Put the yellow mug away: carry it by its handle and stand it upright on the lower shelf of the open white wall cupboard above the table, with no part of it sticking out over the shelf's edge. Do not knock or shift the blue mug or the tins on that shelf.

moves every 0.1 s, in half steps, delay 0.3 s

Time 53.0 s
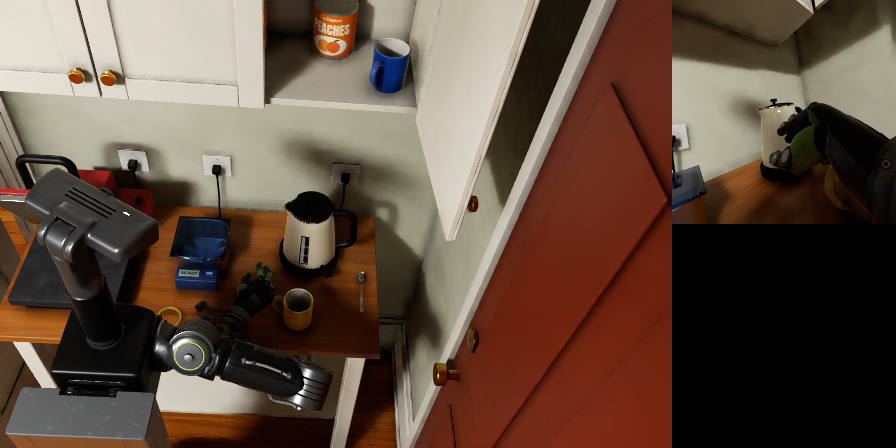C549 R469828489492531595583449524027t516528614i526572614m507572614r488546564l474544558e506799395

R498510448514524528500
R505516454510524527500
R511522457507524529500
R516526461505524530500
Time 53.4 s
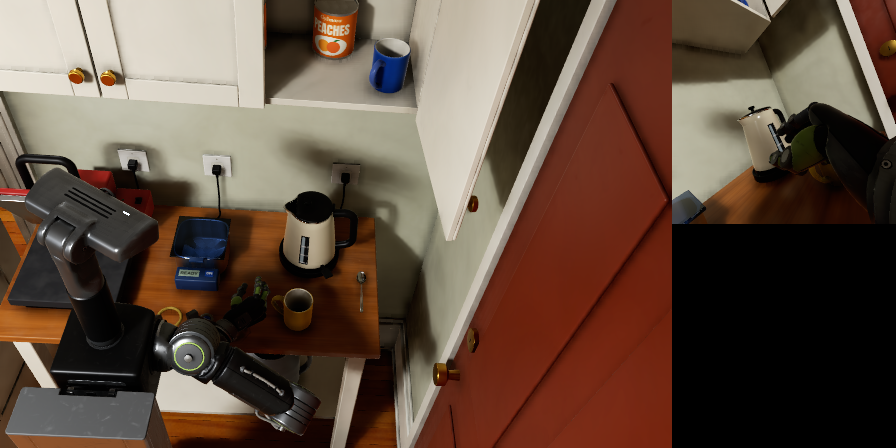C549 R469829479503519598593464504027t516528614i526572614m507572614r488546564l474544558e499807388

R519528464502524532500
R520528470501522529500
R518526476500518525500
R517522480500514518500
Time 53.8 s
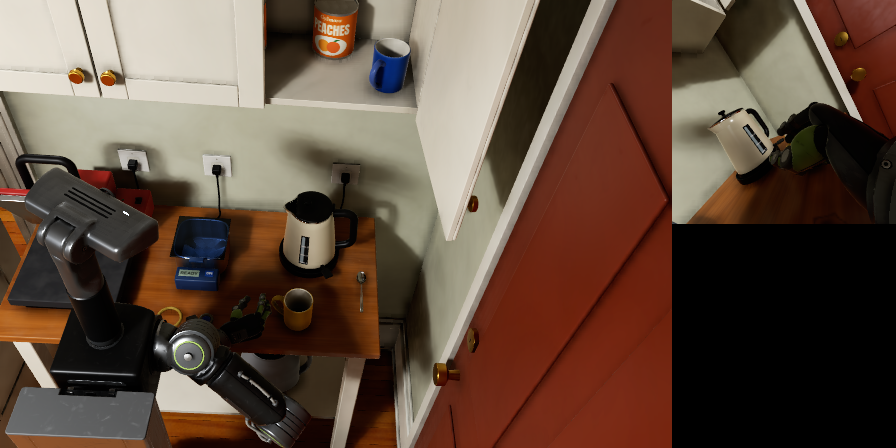C549 R472833471514518597598482489027t516528614i526572614m507572614r488546564l474544558e496810384

R514516485501512515500
hold
hold
R498500501
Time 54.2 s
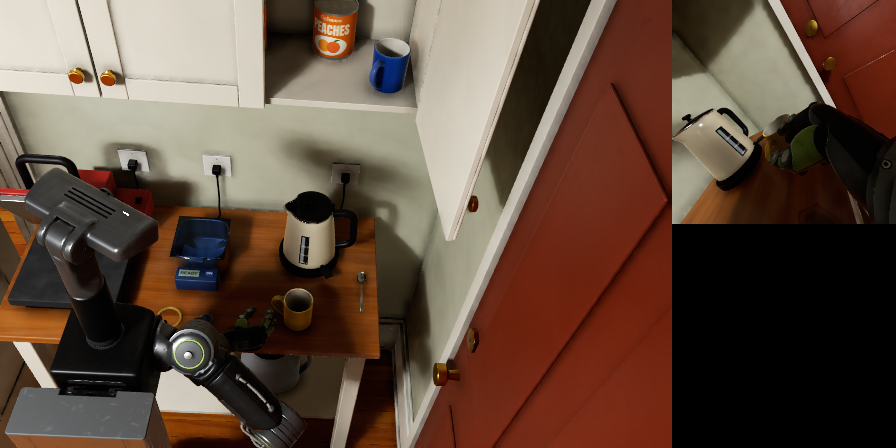C549 R476838466522520595597498478027t516528614i526572614m507572614r488546564l474544558e493811380

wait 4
R497500503
hold
hold
hold
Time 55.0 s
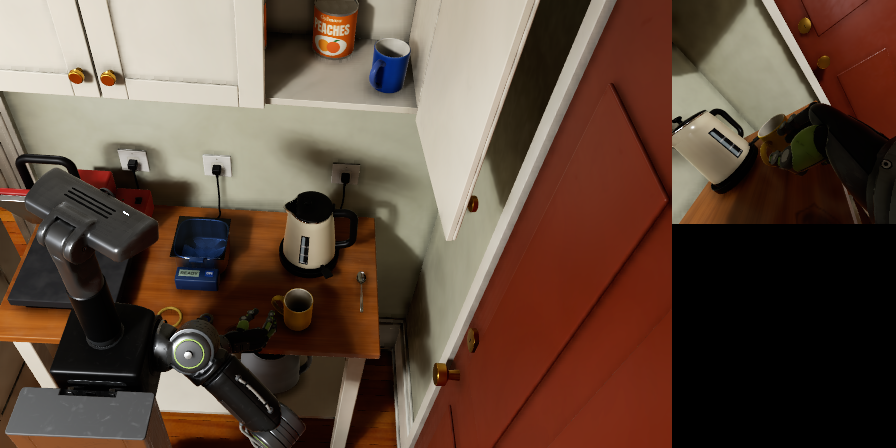C549 R477839466524521595597500475027t516528614i526572614m507572614r488546564l474544558e493811379

R502514517504510499500
R502528532509518496500e462556528
R503538548512526495500e451572550
R504540552512526495500e449566557
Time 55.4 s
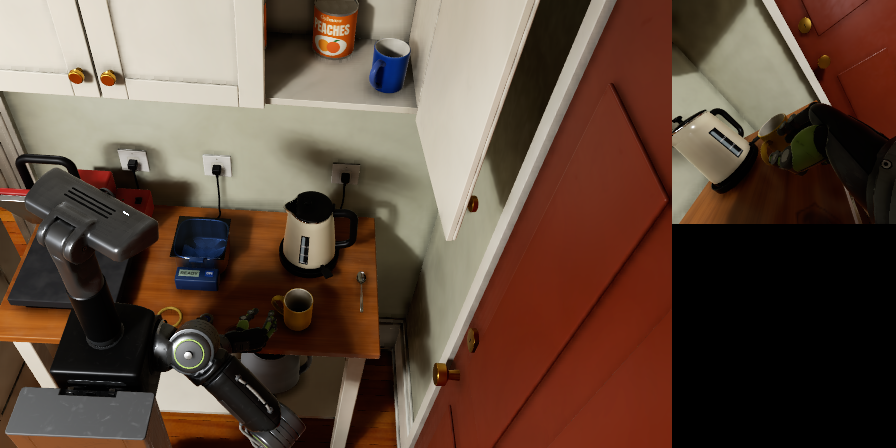C549 R477839466524521595597500475027t516528614i526572614m507572614r488546564l474544558e493811379

R507530553509520498500
R510518550504510499500
R511508540
R509504529
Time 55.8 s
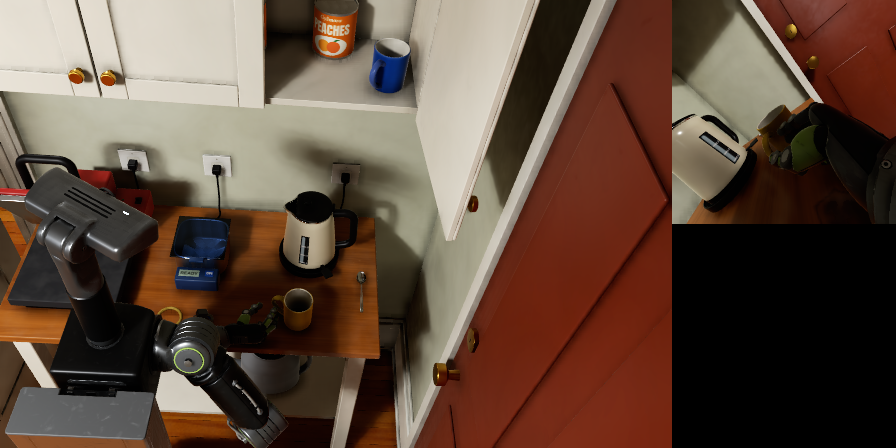C549 R479847477542511590591500458027t516528614i526572614m507572614r488546564l474544558e481826390

R504502516
hold
hold
hold
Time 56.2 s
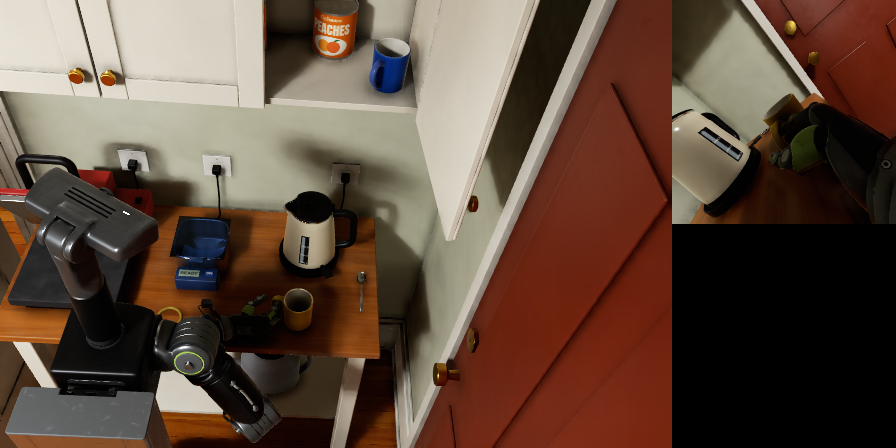C549 R481848483543511590590500456027t516528614i526572614m507572614r488546564l474544558e480828393

hold
Rt501507500i499493499m500501500
Rt503518498i499492499
Rt506528492i499498500
Rt507530488i499492499
Rt507531482i500492499
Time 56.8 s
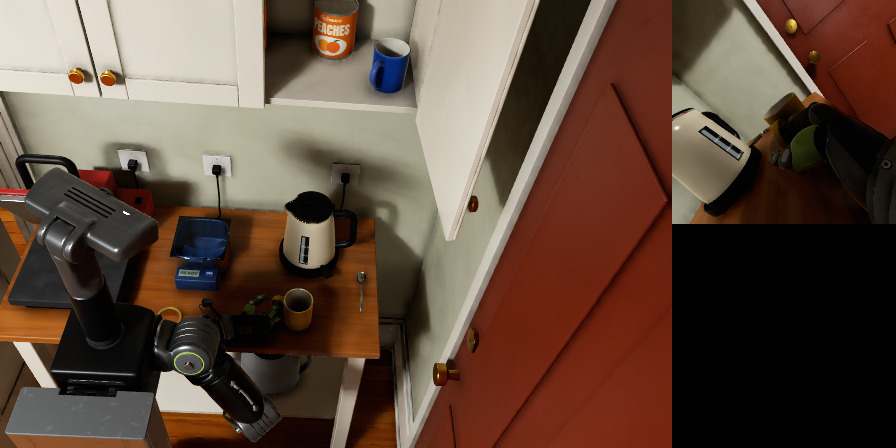C549 R481848483543511590590500457025t516530614i526571614m507572614r488546564l474544558e480828394

Rt507532477i500491499
Rt508533473i500489499m499498501
Ri500487498m499496500
Rt506529476i499484498m498492500
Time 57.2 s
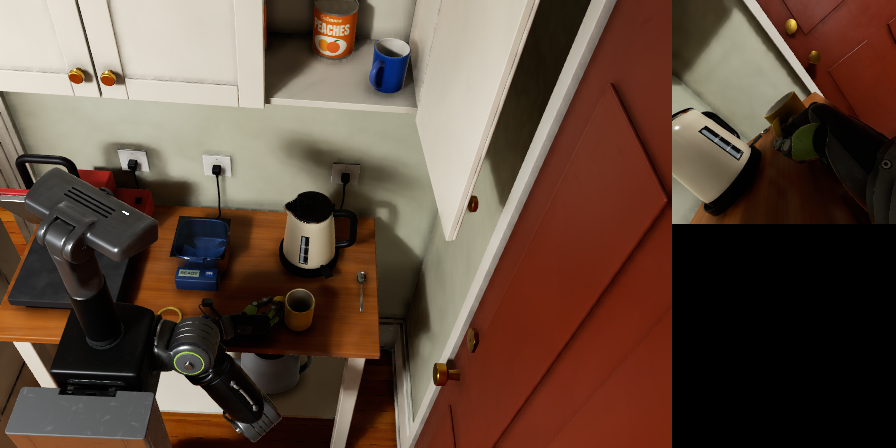C549 R481848483543511590590500457006t521550610i525571614m507574614r488546564l474544558e480828394

Rt504525478i499482497m498488498
hold
hold
hold
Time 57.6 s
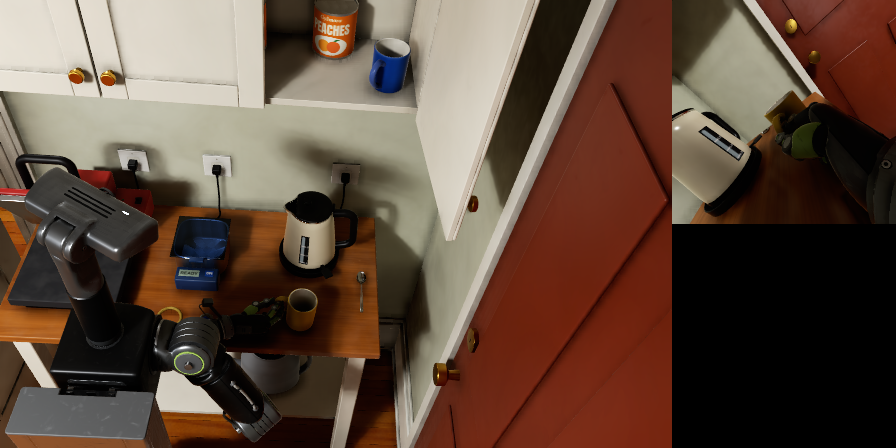C549 R481848483543511590590500457004t524557606i526577614m507579616r488546564l474544558e480828394

hold
hold
Rt495484510i497500500m502507500
Rt493471512
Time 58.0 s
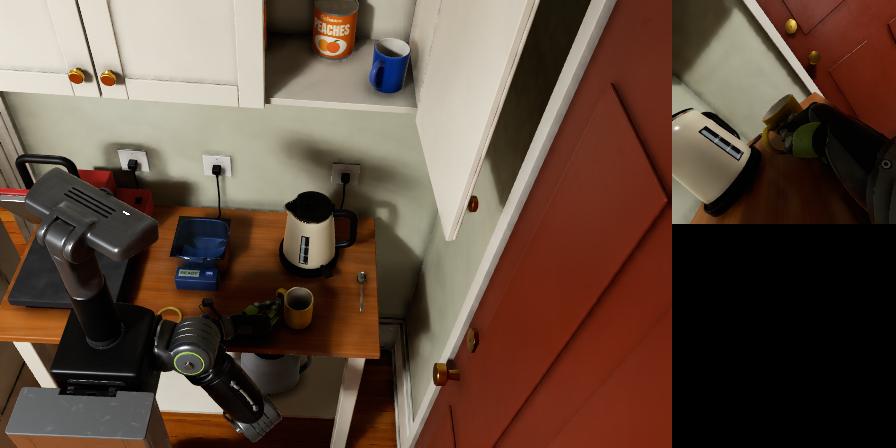C549 R481848483543511590590500457000t523564601i528572614m505566614r488546564l474544558e480828394

Rt494474509
Rt495478504
Rt497484502
hold
hold
